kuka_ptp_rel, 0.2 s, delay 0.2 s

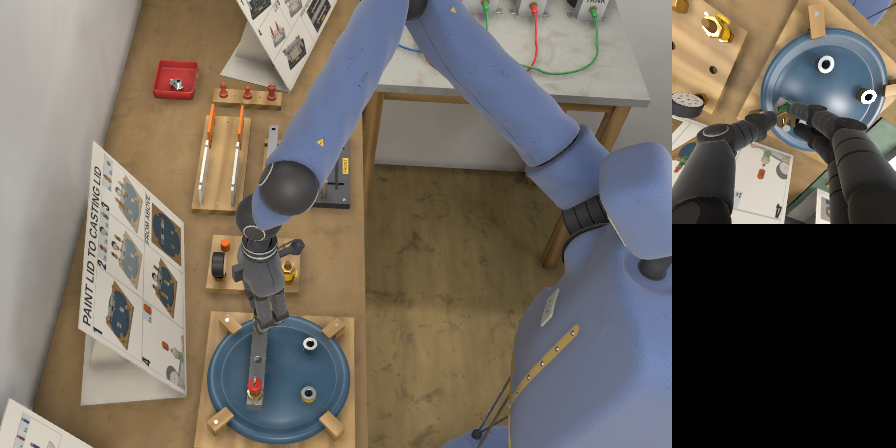R joints 126 18 -112 110 -68 29 52, 671 26 131, -1 1 -100, -63 78 1, 18, tips 0 -20 176, 15 17 177, -15 24 178. Torso joints 499. Base. Camera 467 826 1389, 6 -63 -77, -98 -19 7

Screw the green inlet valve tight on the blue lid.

PTP_REL {A1 -1.24, A2 0.25, A3 1.64, A4 -0.16, A5 -1.79, A6 -0.72, A7 20.14}
GRIP(2.8)
